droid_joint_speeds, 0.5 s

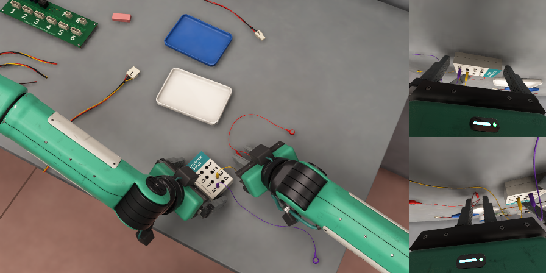R joints 91 50 -106 114 -110 30 -161, 602 -106 24, 41 60 -69, -82 57 0, 20. L joints 102 17 -115 122 -133 63 -84, 519 -38 24, 56 -26 -79, 43 90 0, 110. Torso joints 549. Camera 219 -176 956, 39 16 -91, 32 -95 -3

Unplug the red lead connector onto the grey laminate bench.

[0.21, 0.12, 0.05, 0.12, 0.29, 0.14, -0.13, 0.82, 0.17, 0.08, 0.11, 0.21, 0.18, 0.10, 0.01, 0.00, 0.005]
